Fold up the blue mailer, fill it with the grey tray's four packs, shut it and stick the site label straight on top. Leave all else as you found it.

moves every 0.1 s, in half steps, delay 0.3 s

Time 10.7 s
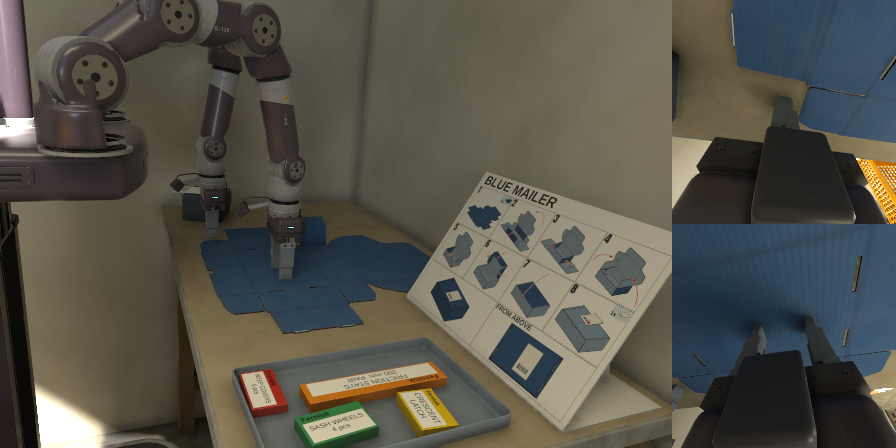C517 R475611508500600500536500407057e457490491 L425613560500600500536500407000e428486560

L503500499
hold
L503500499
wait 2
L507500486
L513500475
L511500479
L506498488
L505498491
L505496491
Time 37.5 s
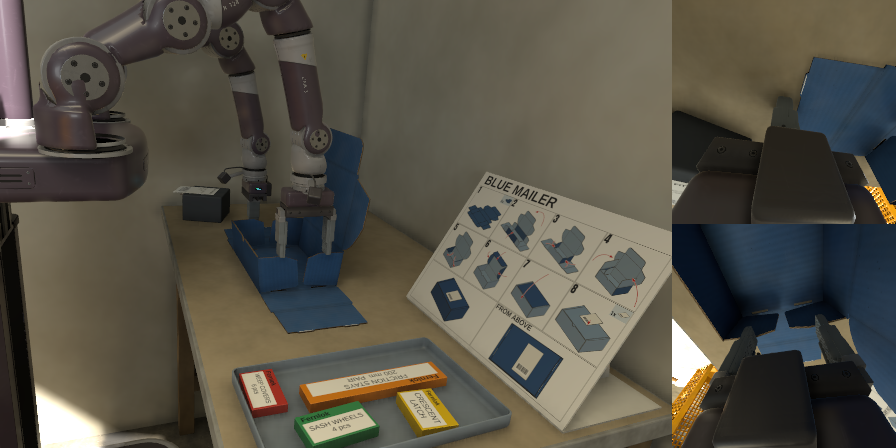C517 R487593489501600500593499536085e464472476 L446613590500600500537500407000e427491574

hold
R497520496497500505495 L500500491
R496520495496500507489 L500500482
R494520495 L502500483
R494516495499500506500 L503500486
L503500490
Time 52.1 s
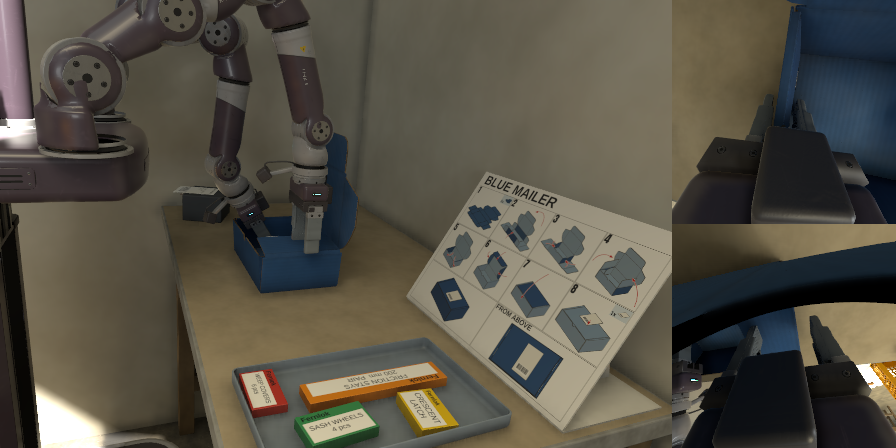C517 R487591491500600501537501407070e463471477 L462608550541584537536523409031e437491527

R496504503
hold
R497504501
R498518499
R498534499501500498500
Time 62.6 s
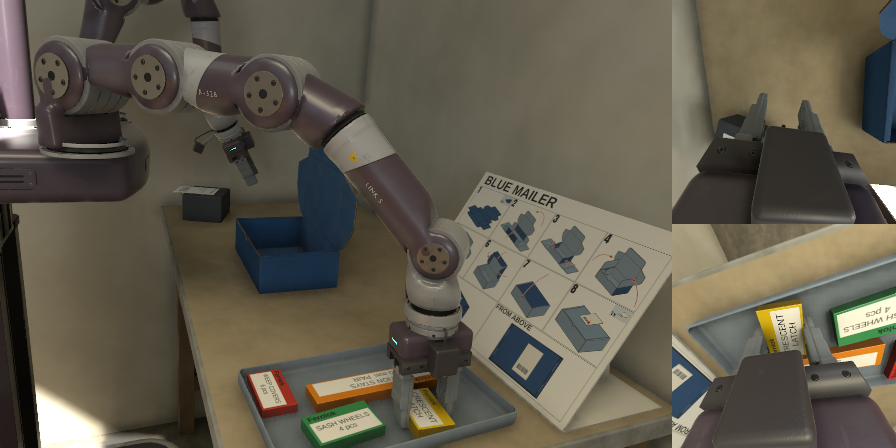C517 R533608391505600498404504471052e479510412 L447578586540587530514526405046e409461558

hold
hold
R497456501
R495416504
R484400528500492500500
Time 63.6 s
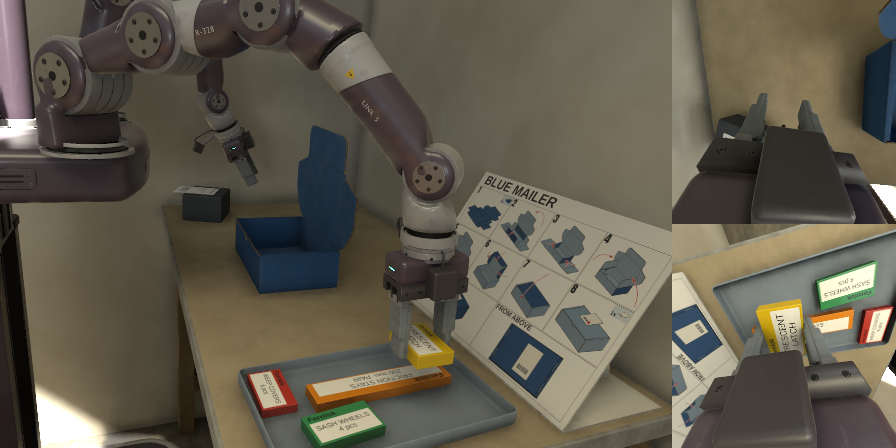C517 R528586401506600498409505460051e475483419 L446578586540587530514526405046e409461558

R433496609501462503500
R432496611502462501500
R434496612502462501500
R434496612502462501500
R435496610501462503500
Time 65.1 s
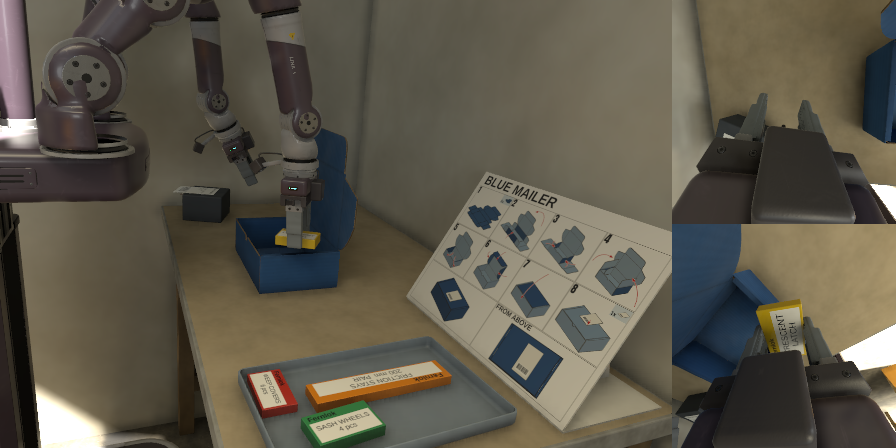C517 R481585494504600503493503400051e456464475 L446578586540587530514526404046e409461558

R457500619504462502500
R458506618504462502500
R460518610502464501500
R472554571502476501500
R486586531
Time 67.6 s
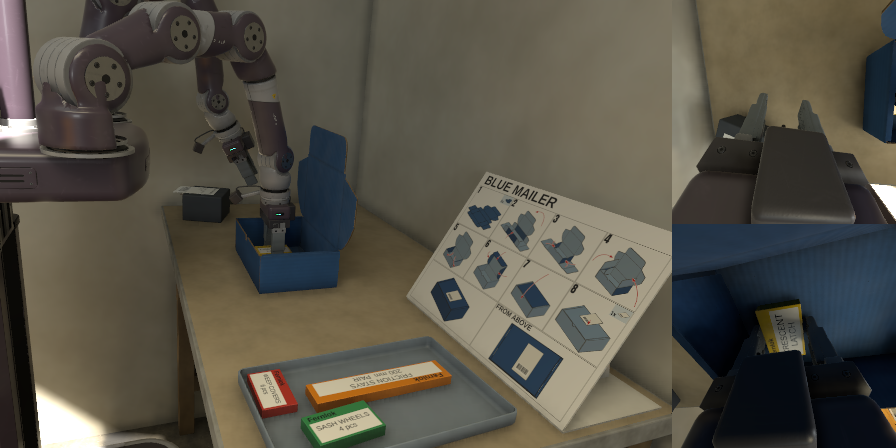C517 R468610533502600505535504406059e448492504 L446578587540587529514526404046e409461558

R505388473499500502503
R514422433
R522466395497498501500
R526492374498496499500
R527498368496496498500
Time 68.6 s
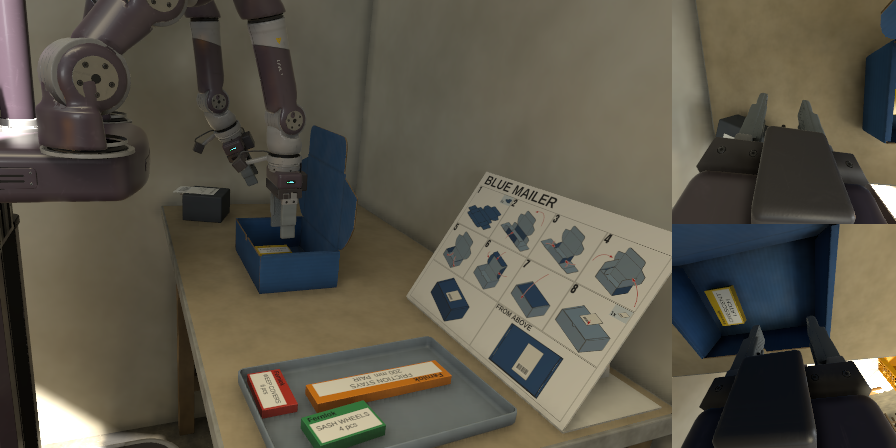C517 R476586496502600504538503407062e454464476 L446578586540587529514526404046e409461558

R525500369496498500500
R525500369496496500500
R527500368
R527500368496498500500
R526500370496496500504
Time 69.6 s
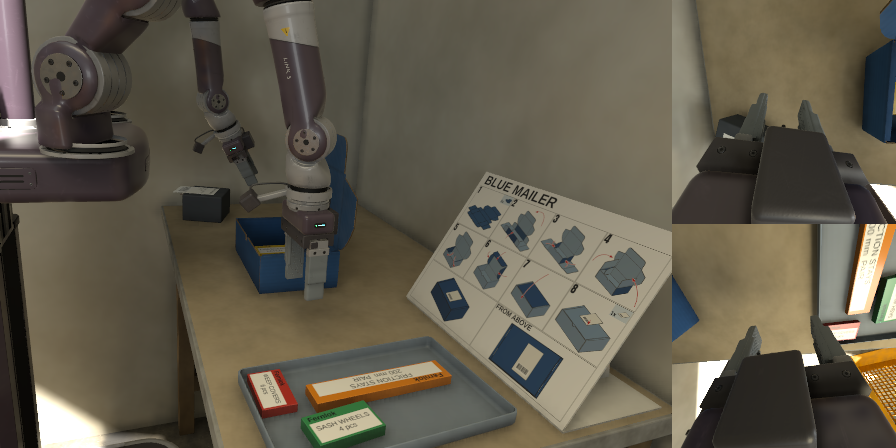C517 R491586427501600501543501410072e464466429 L446578586540587530514526404046e409461558

R525502371496498500500
R524512382496496498500
R521524398498498499500
R511542434
R505550469
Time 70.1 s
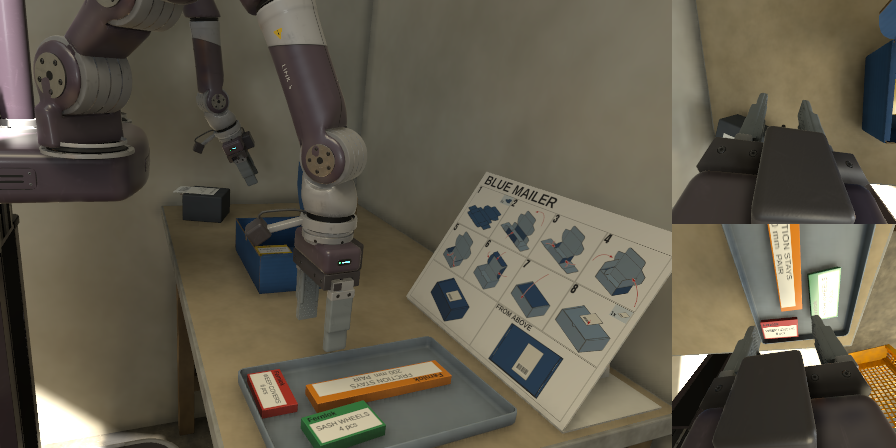C517 R499588390500600501547501412075e464474409 L446578586540587530514526404046e409461558

R501536489
R497516496498498499500
hold
R497498501498500499500
hold
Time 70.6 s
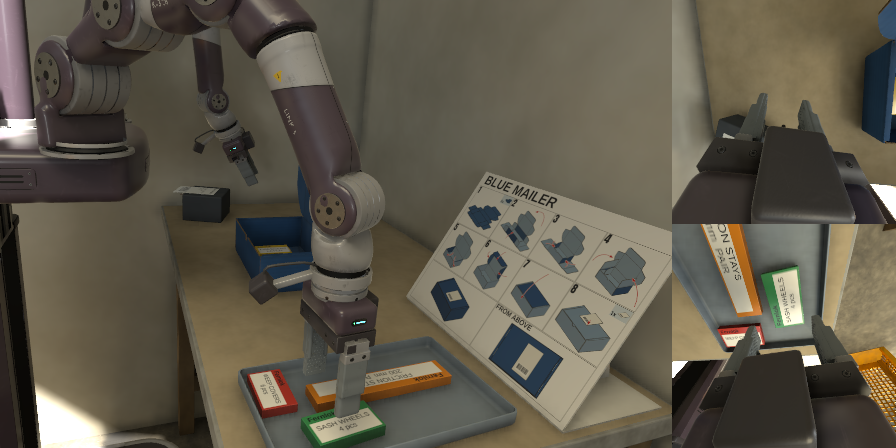C517 R501597381500600501547501412075e466485403 L447578586540587530514526404046e409461558

hold
hold
hold
R496498503
hold
R496496503
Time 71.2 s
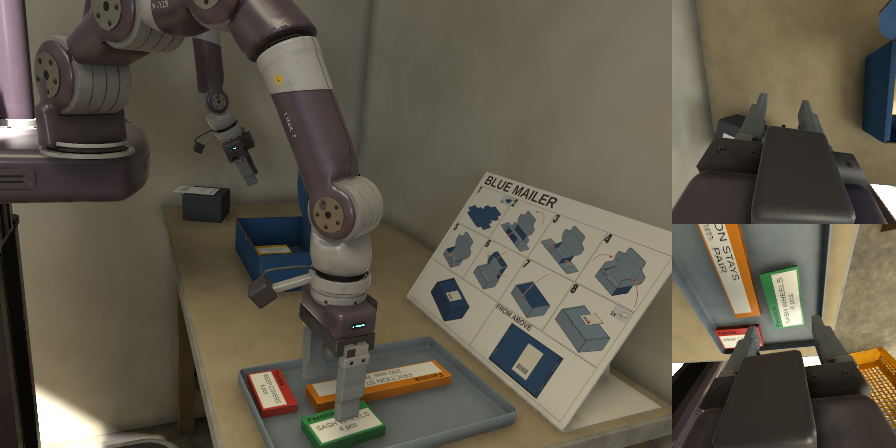C517 R501597381500600500547500412075e466485403 L446578586540587530514526405046e409461558

hold
hold
hold
R501508498500500500497
R502518496500500500495
R503522495
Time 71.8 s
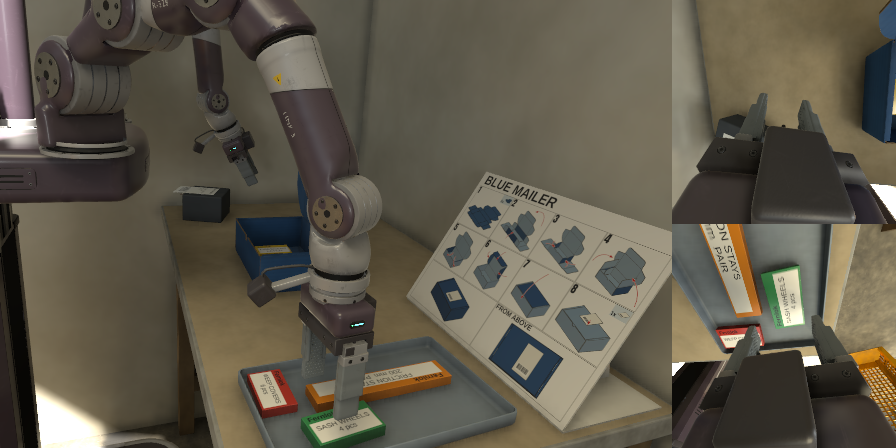C517 R501597381500600500547500412075e466484403 L446578586540587530514526405046e409461558

R503520495
R502520496
R502520496500500500497
R499522497
R499522497
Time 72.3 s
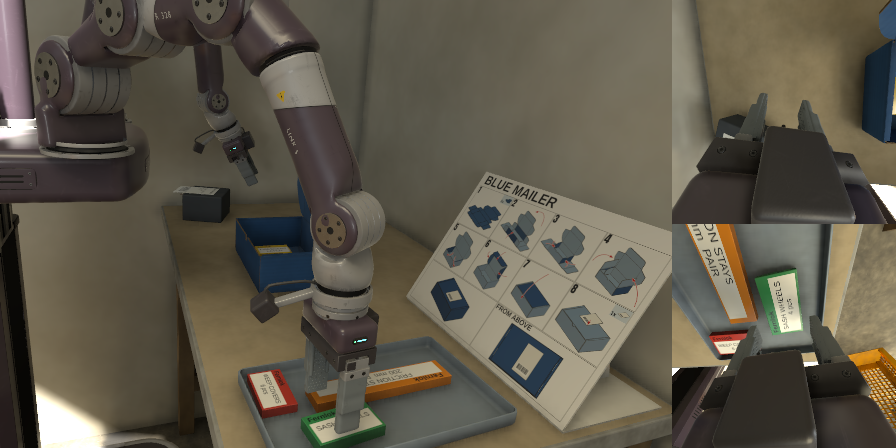C517 R502602380500600500547500412070e467490402 L447578586540587530514526405046e409461558

R497522501
R499520502
R499514502
R497508501499500497494
R496502503
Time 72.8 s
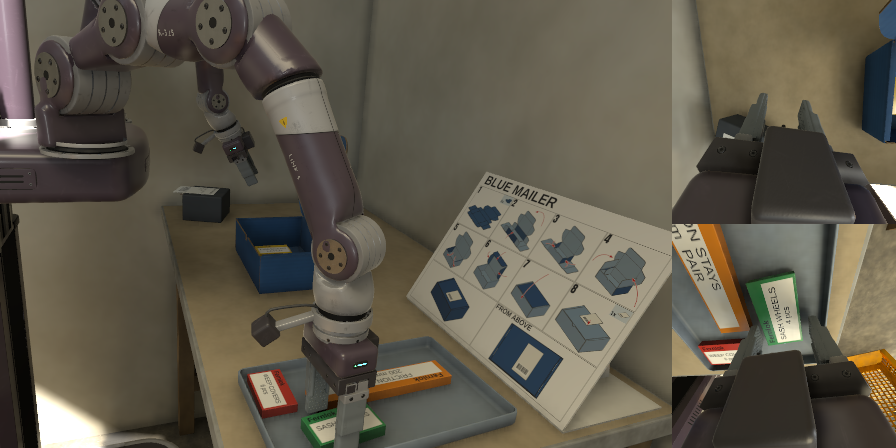C517 R502609379499600500547501412067e469496401 L446578586540587530514526405046e409461558

hold
hold
hold
R497498501500500500486
hold
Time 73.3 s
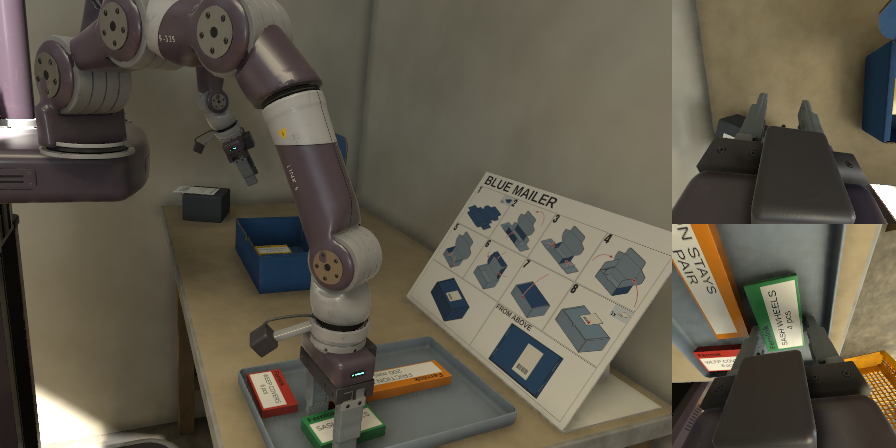C517 R502611379500600500547500412061e469497401 L446578586540587530514526405046e409461558

hold
hold
R497486501500500500493
R497468501500500500504
R499464502
hold
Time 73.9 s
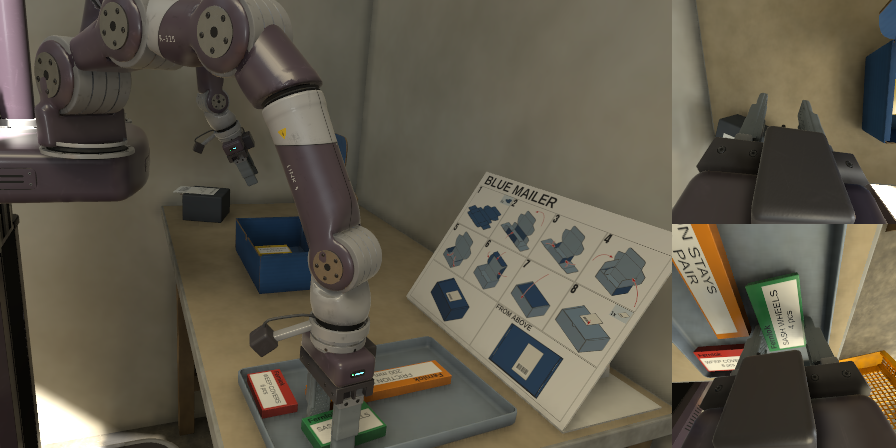C517 R502610380500600500547500412053e469496401 L447578586540587530514526405046e409461558

R497492501
hold
hold
hold
hold
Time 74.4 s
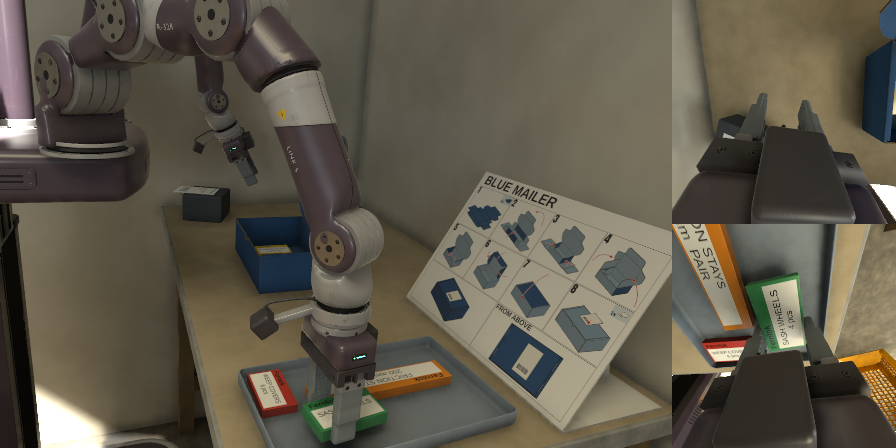C517 R502606379500600500547500412053e468492401 L447578586540587530514526405046e409461558

R499454502
R498412508
R491400536
R481416569
R474448599501504503500
R471478618
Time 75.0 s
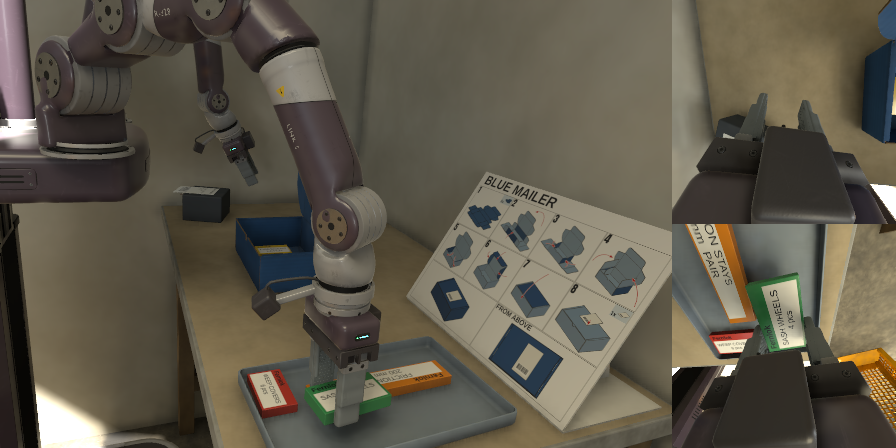C517 R502594381501600500547499412053e465480405 L447578586540587530514526405046e409461558

R468494628502504501500
R467496629502504501500
R466496628502504501500
R466496628502504501500
R468496628503504499500
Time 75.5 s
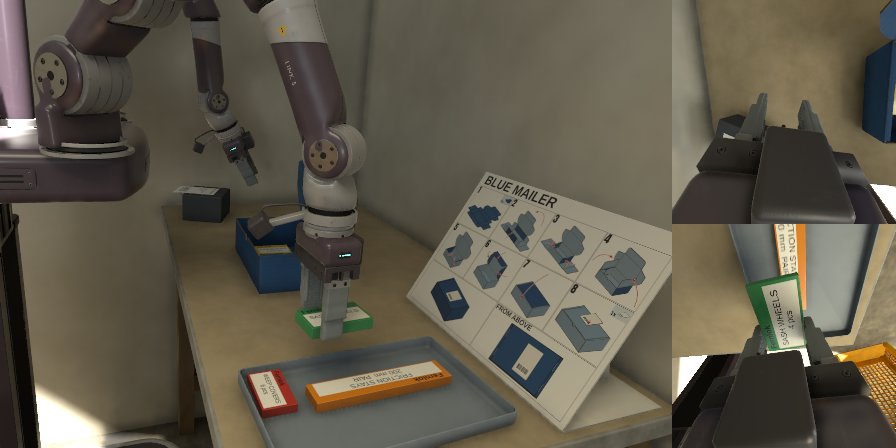C517 R495586413500600499544499410053e463467423 L447578586540587530514526405046e409461558

R468496628503504499500
R468496628502504501500
R467496629502504501500
R467496629502504501500
R467496627502504501500
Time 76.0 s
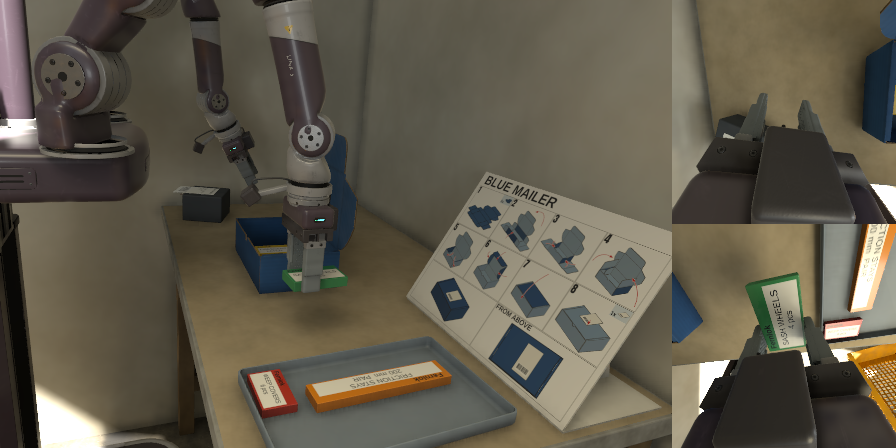C517 R488585443500600499541499409053e462464446 L446578586540587530514526405046e409461558

R467498627503504499500
R468498628504504500500
R468500628504504502500
R470510620502504501500
R478550583503504499500
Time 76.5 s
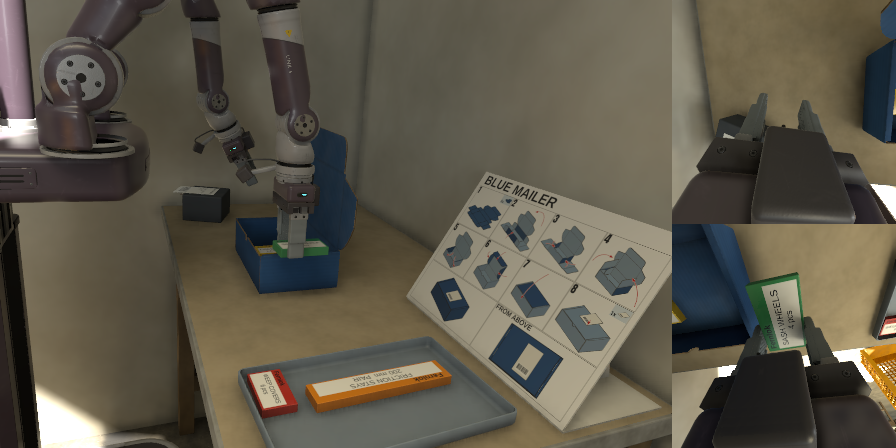C517 R479585481500600499537499407053e455464469 L446578586540587530514526405046e409461558

R487588543
R495594513
R497582501
R497562496
R497544496501500498510
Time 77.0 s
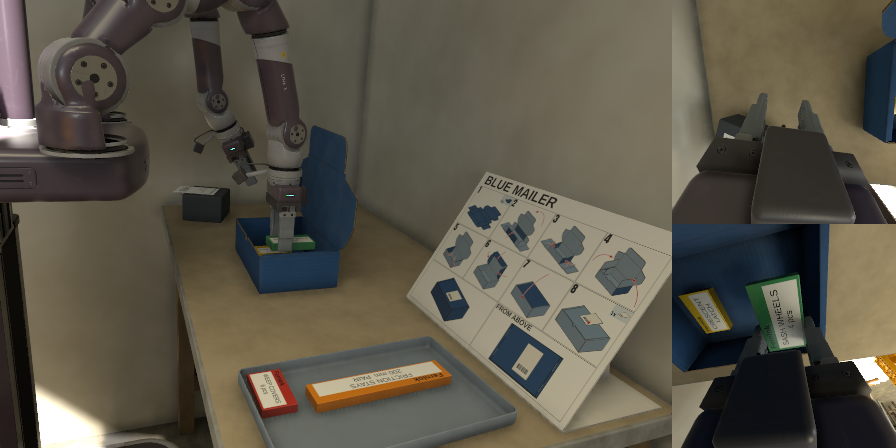C517 R475600500500600499535499406053e456478485 L446578587540587530514526404046e409461558

R498522499500500500507
hold
hold
hold
hold
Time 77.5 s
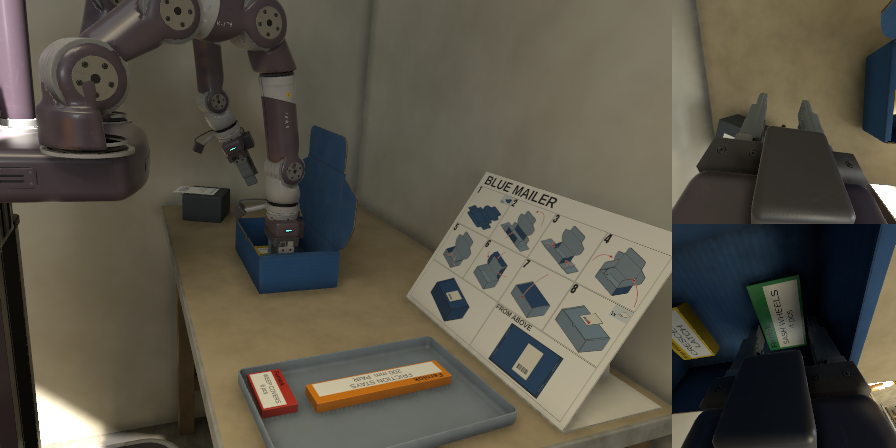C517 R474611500500600499535500406060e459487487 L446578586540587530514526404046e409461558

hold
hold
R500500496
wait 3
R498460499
R498420499
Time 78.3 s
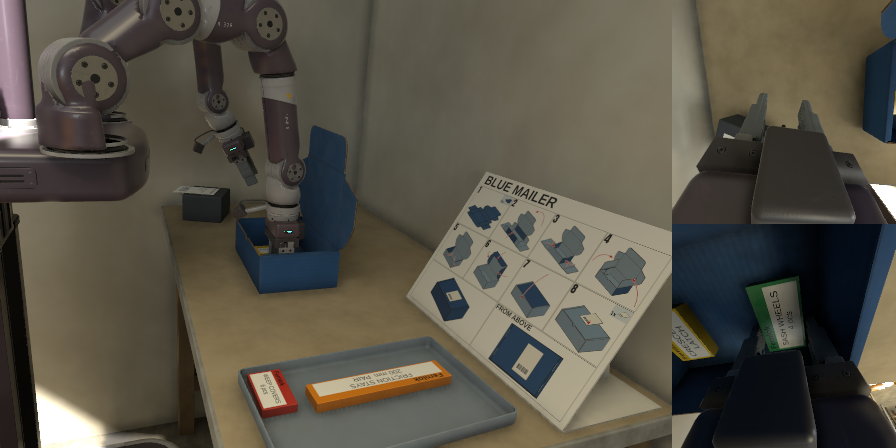C517 R475611499500600500535500406060e459487487 L446578586540587530514526404046e409461558

R500396496500502500500
R501392485500506500500
R502420447500522500500
R506456409499540502503
R509484386499550502500
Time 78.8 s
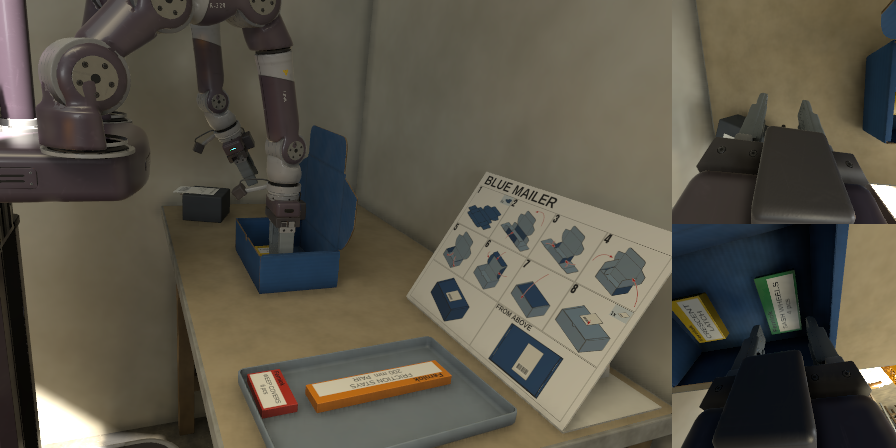C517 R475591498501600500533500406060e453470481 L446578586540587529514526404046e409461558

R509496377499552502503
R507498376497552501500
R507498376498554499500
R507500378498554499500
R505500377497552501500
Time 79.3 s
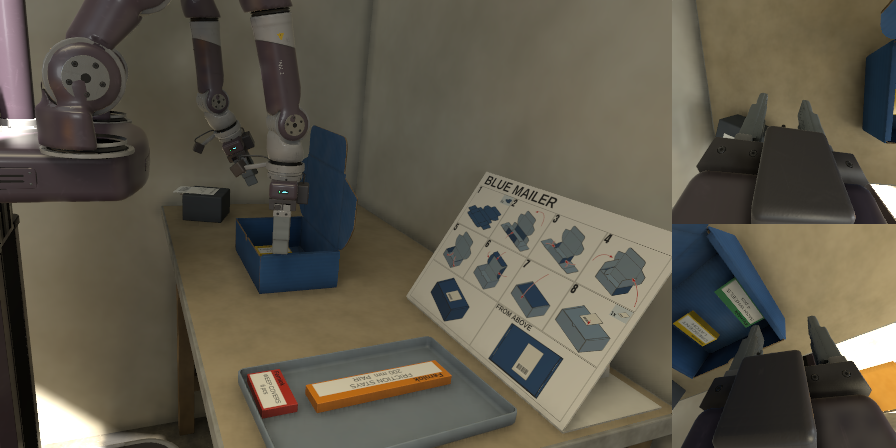C517 R477586470500600501491501400065e457463462 L447578586540587529514526404046e409461558

R507500376497552501500
R507500376498554499503
R507500378498554499500
R507500378497552501503
R507500378497554501500
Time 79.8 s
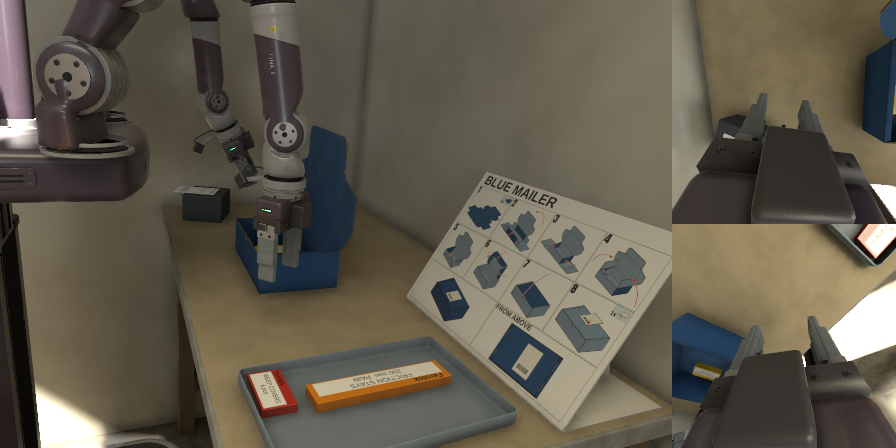C517 R479586441500600501450501414065e459463438 L446578586540587529514526404046e409461558

R506502379496552500500
R506514388496548500500
R503528407497540501500
R501542442497524501500
R500548473498512499500
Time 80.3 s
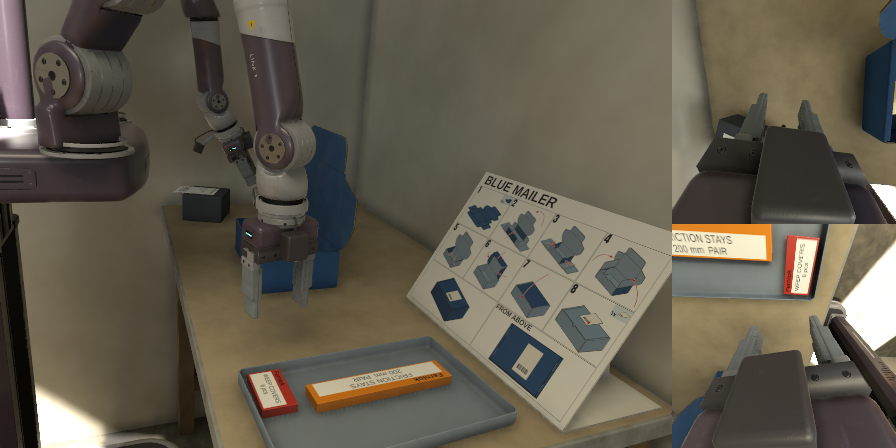C517 R482587409500600501415500447069e458466417 L446578586540587530514526404046e409461558

R500534491
R499514497
hold
R496498500
hold
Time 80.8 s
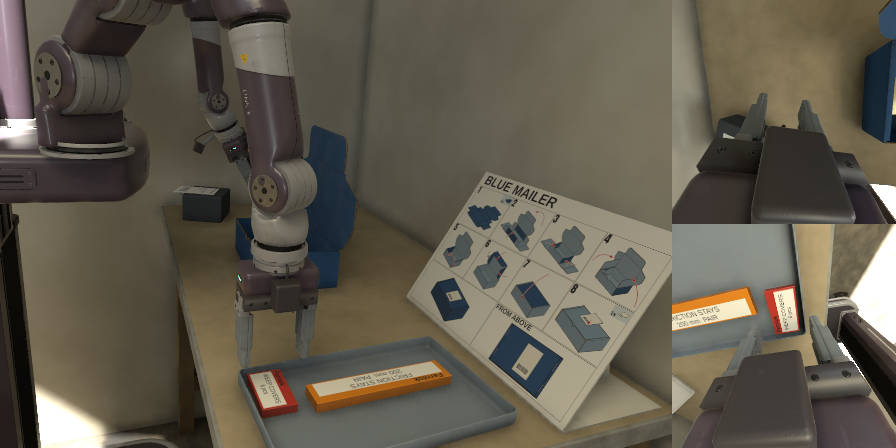C517 R482597398500600501408500461069e461475410 L447578586540587530514526404046e409461558

hold
hold
hold
R496498503
hold
hold
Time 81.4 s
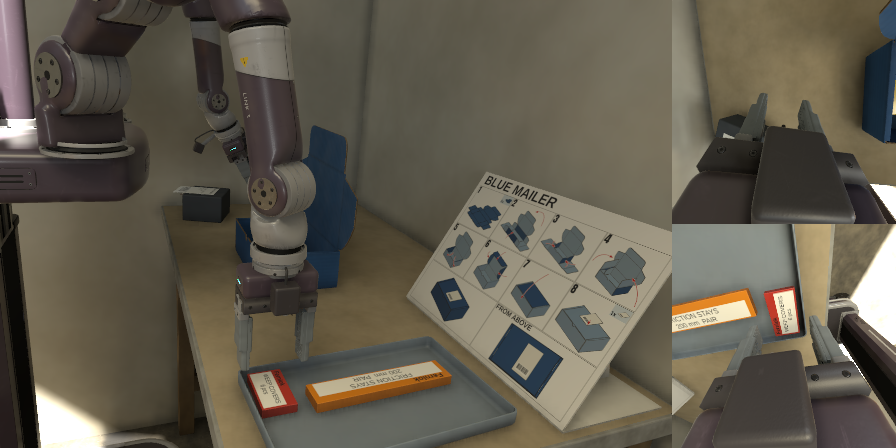C517 R482597398500600500408500461069e461475410 L447578586540587530514526404046e409461558

hold
R496520500500500500460
R491542500500502500460
R492546498498502499460
R496536498498500499483
R497524501
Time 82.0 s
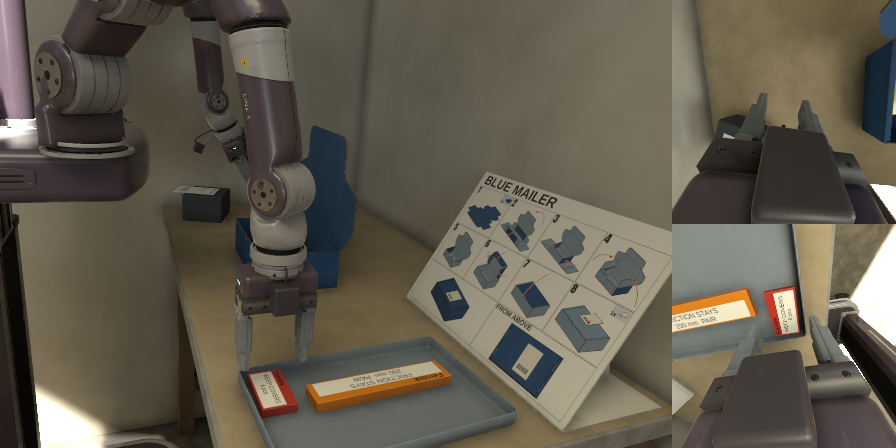C517 R481602398500600501408500462029e462479409 L446578586540587530514526404046e409461558

R497514501
R497508501
R497506501
R502506501
R506506501
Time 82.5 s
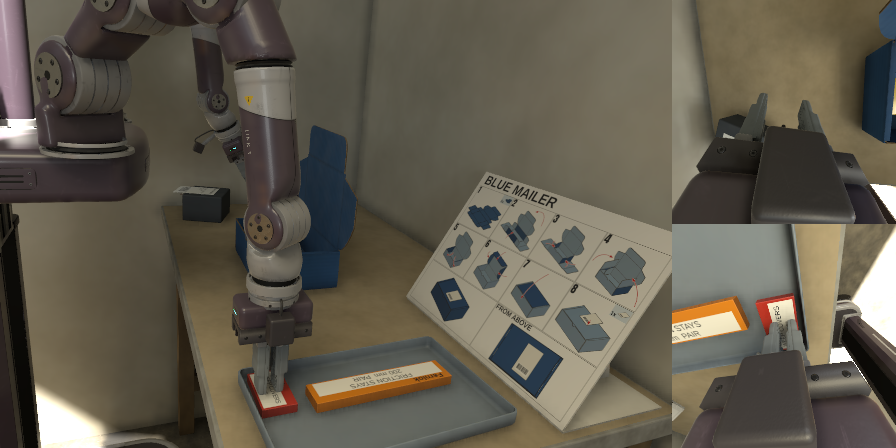C517 R481608398500600500408500462012e464484408 L446578586540587530514526404046e409461558

R511506501
R511504501
R504498500
R502492501
R500486500
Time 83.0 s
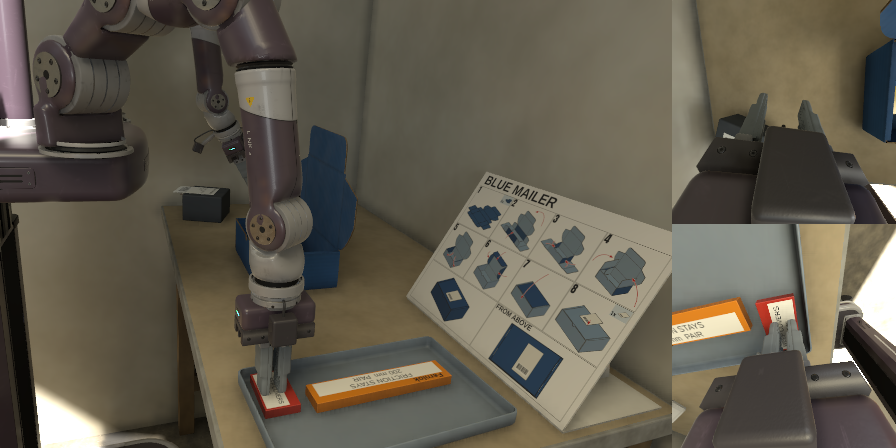C517 R483608398500600500408500462011e465485408 L446578586540587530514526404046e409461558

R497484501500500500540
R497484501500500500540
R497488501500500500539
R498492499
hold
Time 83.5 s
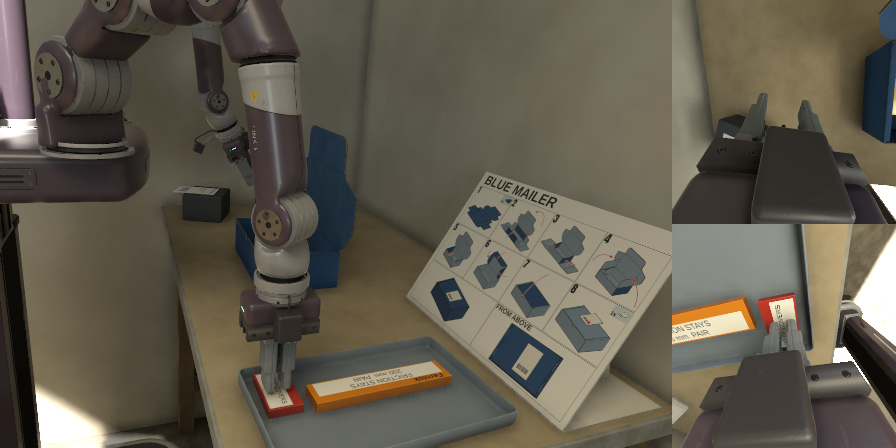C517 R483605398500600500408500462052e464482409 L446578586540587530514526405046e409461558

hold
hold
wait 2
R498498513
R496500521
R495508518
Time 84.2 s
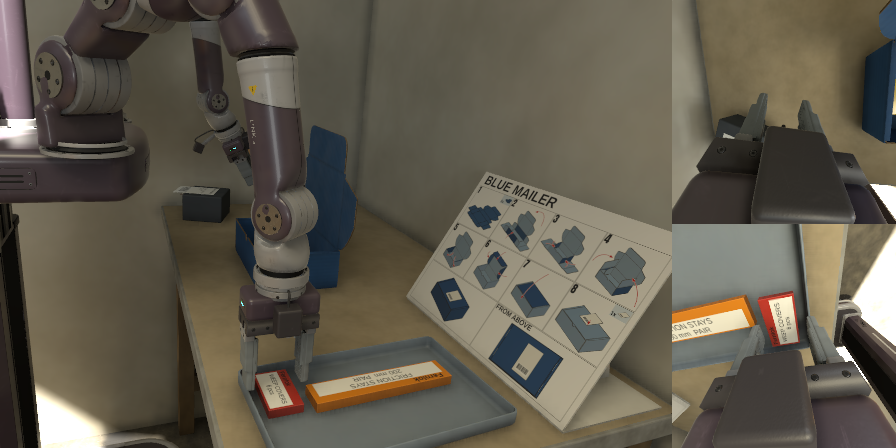C517 R483605398500600500408500462062e464482409 L446578586540587530514526405046e409461558

R496516512
R496522507
R496522503
R496524503
R496526503503500499492
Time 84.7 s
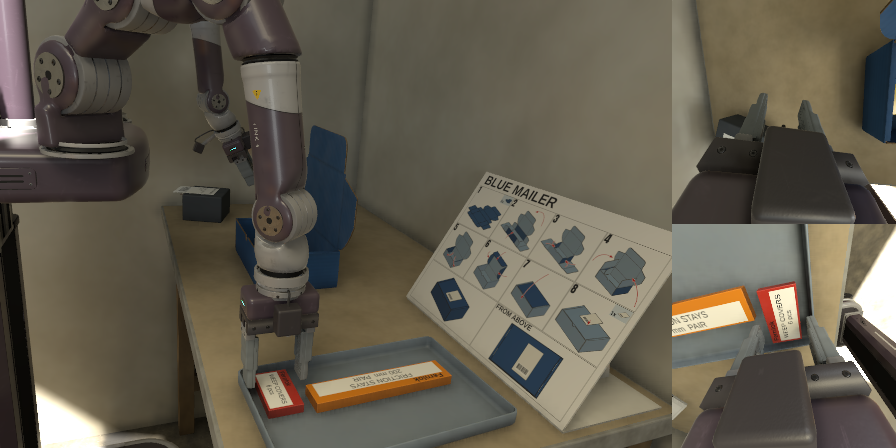C517 R483607401500600500408500462062e466484411 L446578586540587530514526404046e409461558

R499510497
hold
R496496500
R496496500
hold
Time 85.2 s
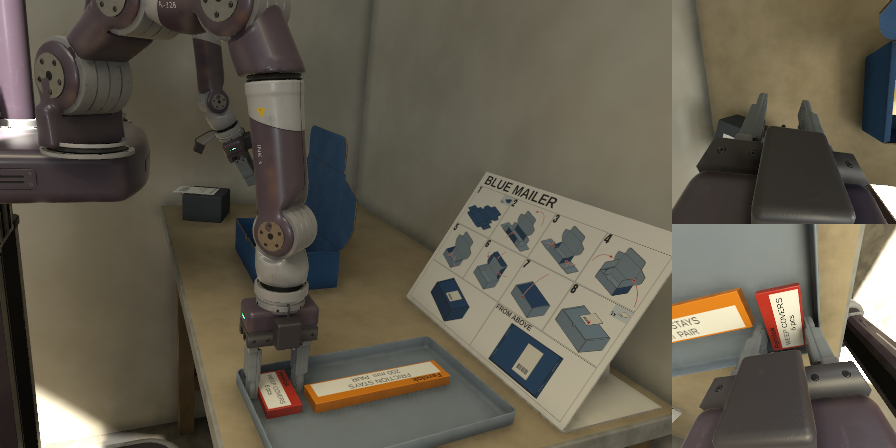C517 R483611401499600500408499462054e467487410 L447578586540587530514526405046e409461558

R500498500500500500487
hold
R497498501
hold
R497494501
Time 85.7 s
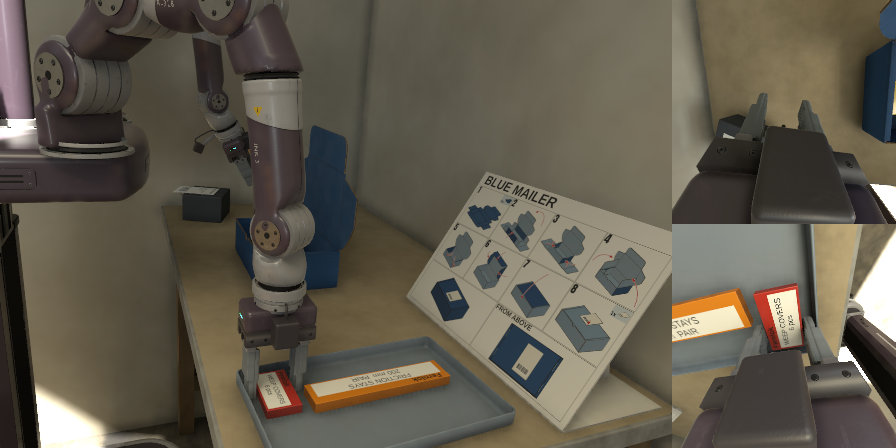C517 R483611401499600500408499462047e466487410 L447578586540587530514526404046e409461558

R497478501
R497464501
R500472500
hold
hold
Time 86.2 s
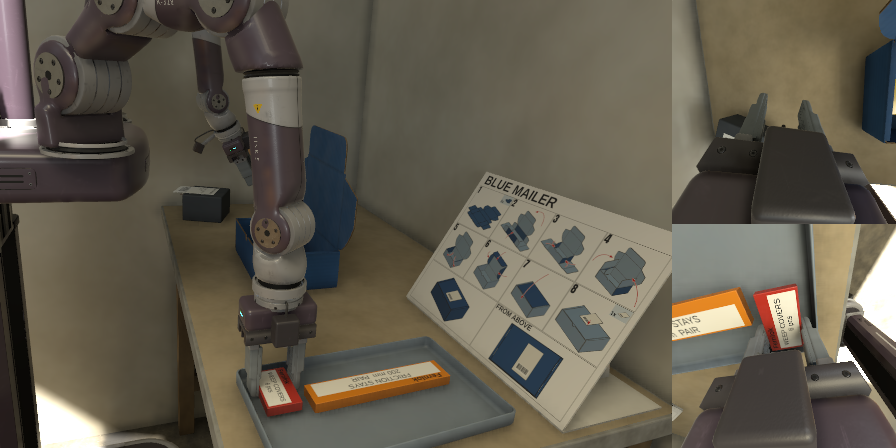C517 R483608401500600500408500462046e465483410 L447578586540587530514526405046e409461558

R497498501
R497490501
R497456501
R497422505
R493408530500490500500
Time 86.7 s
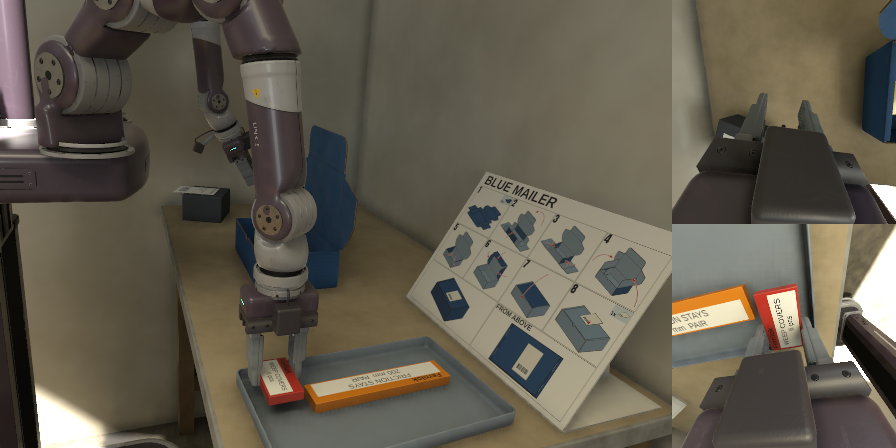C517 R483605401499600500408499462046e465482411 L447578586540587530514526405046e409461558

R491414561500476500500
R488446593500464500500
R486478614502456501500
R486494623502452501500
R484498624502452501500
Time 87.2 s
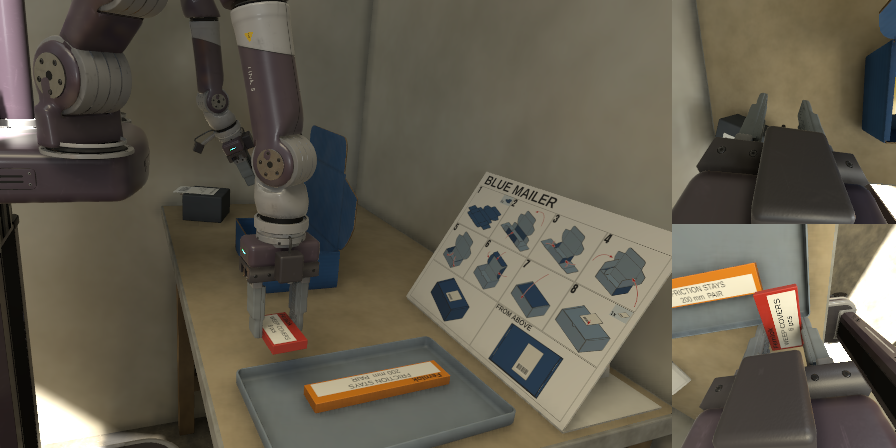C517 R482587410501600499413500452046e458464422 L446578586540587530514526405046e409461558

R484498624502452501500
R483498626504452500500
R483498626504450500500
R484498624502450501500
R485498625502452501500
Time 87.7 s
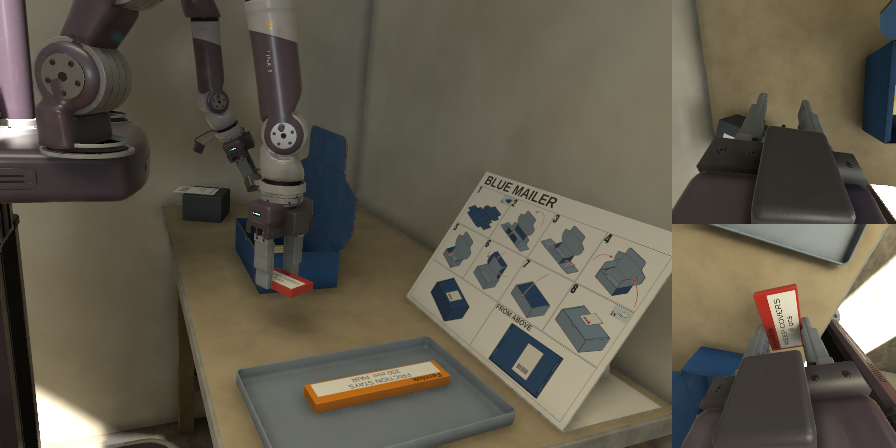C517 R478585443500600498441499419046e458462445 L446578586540587530514526405046e409461558

R484498627504452502500
R483498626504452502500
R484498624504452500500
R485498625504450500500
R485500625502450501500
